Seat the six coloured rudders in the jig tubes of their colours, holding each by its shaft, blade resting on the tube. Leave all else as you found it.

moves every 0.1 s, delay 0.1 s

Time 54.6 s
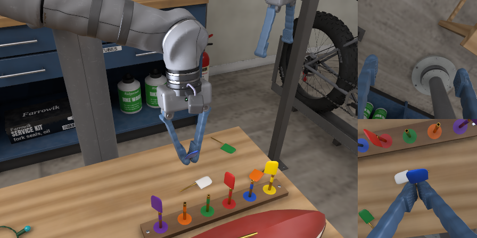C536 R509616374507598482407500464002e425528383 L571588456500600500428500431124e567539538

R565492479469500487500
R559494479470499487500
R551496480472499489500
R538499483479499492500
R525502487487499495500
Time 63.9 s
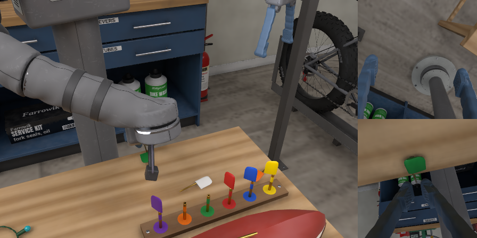C536 R481630408482573566404500473013e417554383 L571588456500600500428500431124e567539538

R501510501e501513505
R501509501e500513504
R500506500
hold
hold
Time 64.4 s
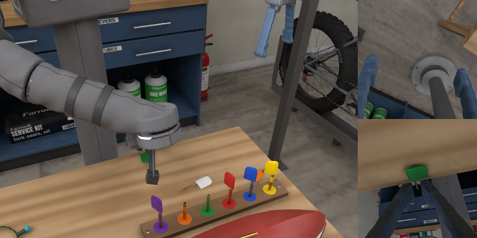C536 R482633408482573566404500473013e417558384 L571588456500600500428500431124e567539538

R500501500500500500487
hold
R500500500
hold
hold
hold
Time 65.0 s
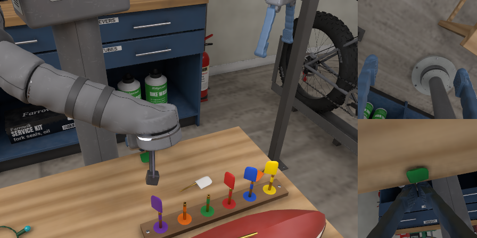C536 R482633408482573566404500473002e417558384 L571588456500600500428500431124e567539538

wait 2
R500496499
R502491496e498499499
R506485487495500498500e498495497
R512482477489500496500
R519480467478499493500
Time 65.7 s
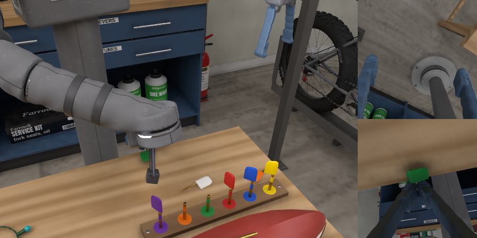C536 R482631406482573565404500473002e417557384 L571588456500600500428500431124e567539538

R525480460468498489500
R529480455462497487500
R533480452461498486500
R535480451461498486500
R536481450461498486500
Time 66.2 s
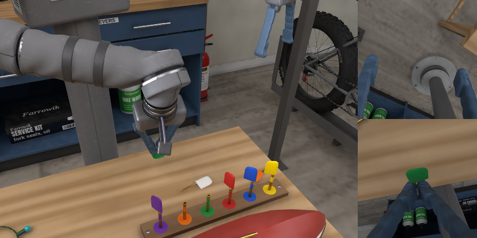C536 R492623390492595529404501470002e415545380 L571588456500600500428500431124e567539538

R537482449461497486500
R537484449461497486500
R537486450460498486500
R535488452459498486500
R531490455461498486500
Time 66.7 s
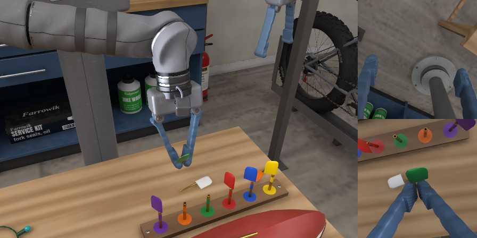C536 R507616369510596474406501467002e418538380 L571588456500600500428500431124e567539538

R527494461465497487500
R520498470475498491500
R514502479485498495500
R507503488493499497500
hold
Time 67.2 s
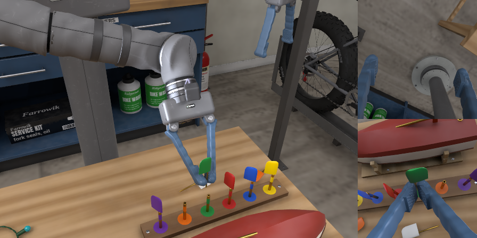C536 R517613354525574437407500464002e423540383 L571588456500600500428500431124e567539538

R500501497
hold
hold
hold
R500502500
R500504500501500500500
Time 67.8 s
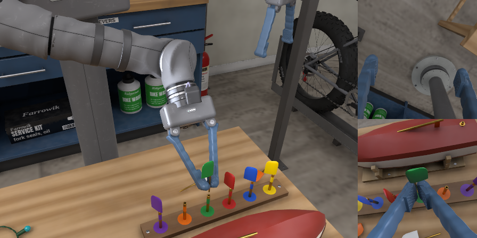C536 R518614352526572435407500463002e422541383 L571588456500600500428500431124e567539538

R500506500
R500507499
R500507499
R500508500
R500507500
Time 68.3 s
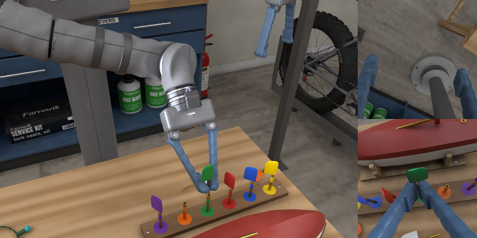C536 R518616352526572436407501463002e423542383 L571588456500600500428500431124e567539538

R500507500
hold
R500502500
hold
hold
R500502500500500500510
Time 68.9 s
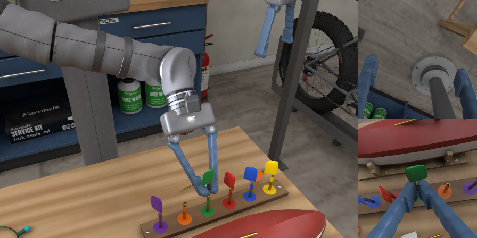C536 R518618352526572436407501463002e423544383 L571588456500600500428500431124e567539538

R500502500500500501507
hold
hold
hold
hold
hold
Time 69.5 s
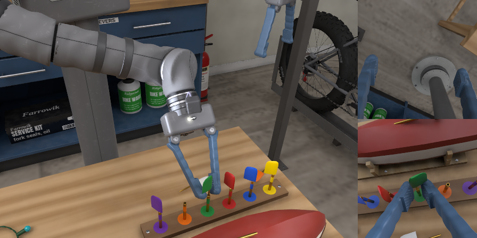C536 R518619352525572436407500463013e423544384 L571588456500600500428500431124e567539538

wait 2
R500501500
R500504501
R499510503
R496515506
R484511516501500500500e490502495
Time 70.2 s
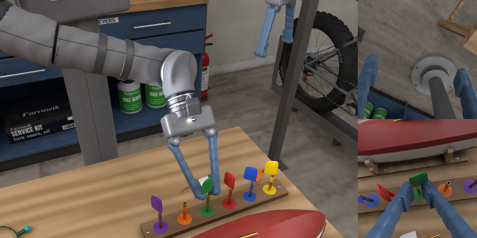C536 R518620352525572436407500463013e423545384 L571588456500600500428500431124e567539538

R469502525502500500527e479494487
R452491526506500502500
R440483522510500504500
R432478517514501506500
R429476514516501507500
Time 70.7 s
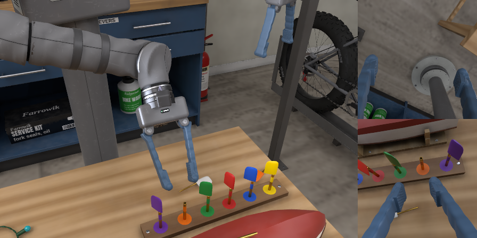C536 R502619361524577441407501463040e413542378 L571588456500600500428500431124e567539538

R428475512516501507500e437469481
R427475511516500507500
R427476510516500507500
R427476509517500508500
R427476508517501508500
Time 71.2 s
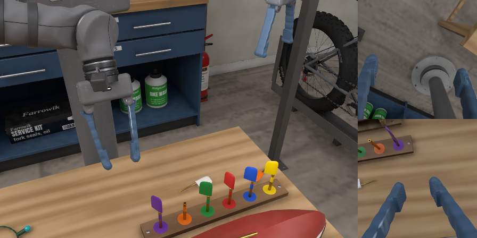C536 R475610366518589457407501463040e386531370 L571588456500600500428500431124e567539538

R427475508517501508500
R427475508517500508500
R427476508518500508500
R428478507519500508500
R432481507519500508500
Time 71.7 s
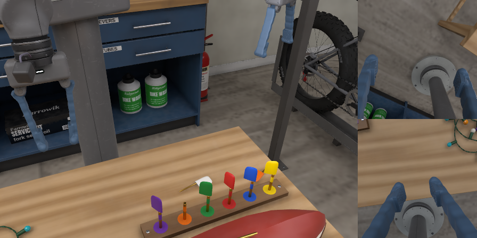C536 R445600369509597479407500463040e357523372 L571588456500600500428500431124e567539538

R446487505516500507500
R461493504512500505500
R478497502
R489499501
hold
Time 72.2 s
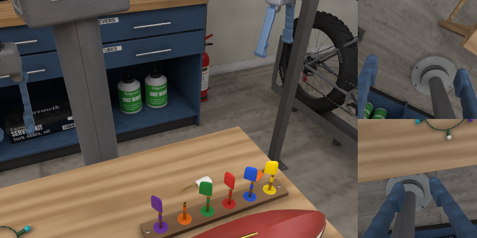C536 R423595372501600500407501463040e340522378 L571588456500600500428500431124e567539538

hold
hold
hold
L498504491500501500460
L496508481500503500460
L493516466500510501460
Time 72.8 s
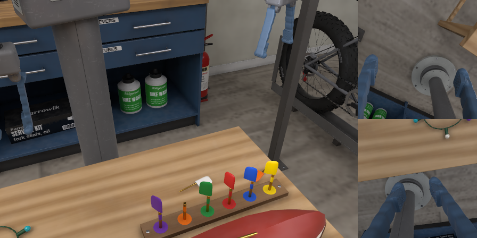C536 R423595372500600500407500463040e340522378 L571588455500600500428500431123e567539537

L491522454500518500460
L489527445500525500460
L487530441500529500460
L487531441500531500460e484530441
L487532441500532500460e480531441
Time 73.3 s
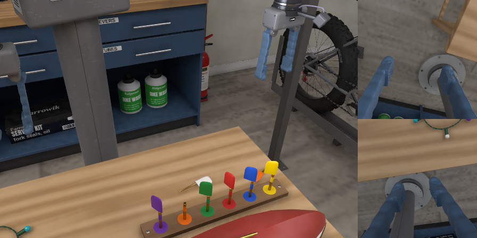C536 R423595372500600500407500463040e340522378 L567597437499600500413500451077e565546519

L487532441499532499460
L487533442499532499469
L487533442499532499500
L488534443499533499500
L488534444499535499500
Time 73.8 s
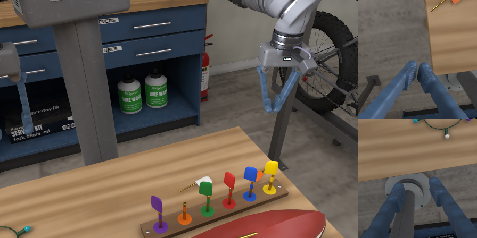C536 R423595372500600500407500463040e340522378 L562610413499600501400499494002e555558494

L489534446499537499500
L490533450498539499500
L491532456498539499500
L493527467498533499500
L496521478499524499500
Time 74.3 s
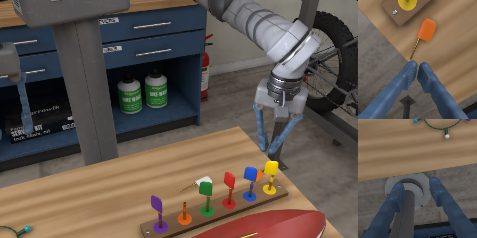C536 R423595372500600500407500463040e340522378 L557626390498600502413498550002e538561472

L499512488499514498500
hold
hold
hold
L501500500499500500500
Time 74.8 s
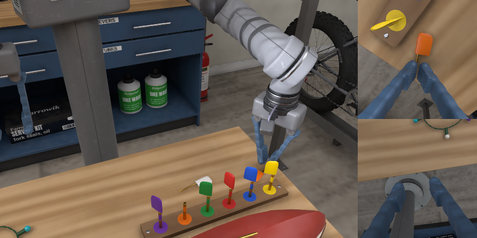C536 R423595372500600500407500463040e340522378 L556630386500600501423499564002e532559465

hold
L500500500
hold
L500502500
L501505499
L501508499
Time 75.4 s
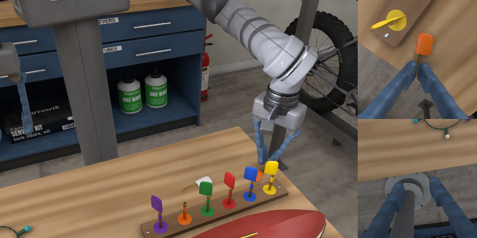C536 R423595372500600500407500463040e340522378 L556630386500600500423500564002e532560466

L500510499
L500510500
L500509500
L498506502500501500500
L493503506500503500500
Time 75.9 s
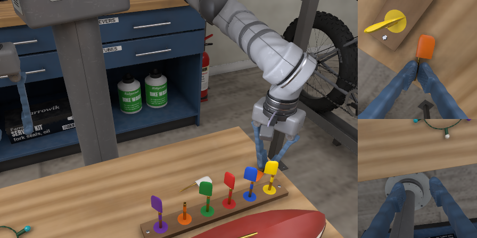C536 R423595372500600500407500463040e340522378 L556633385500600500423500564002e531561464

L486503513500507500500
L477503521500512500500
L472503528501515501500
L469502533501515501500
L469502536501512501500
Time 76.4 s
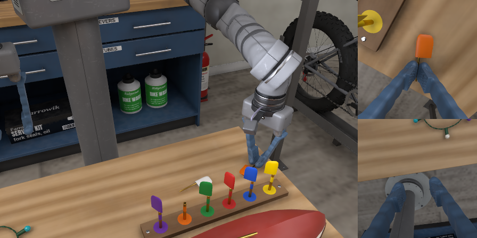C536 R423595372501600500407501463040e340522378 L550633390501600499431501572001e536567473

L470502537501506501500
L470502537501498501500
L469502536501489501500
L469502534501481501500
L468502531502474501500
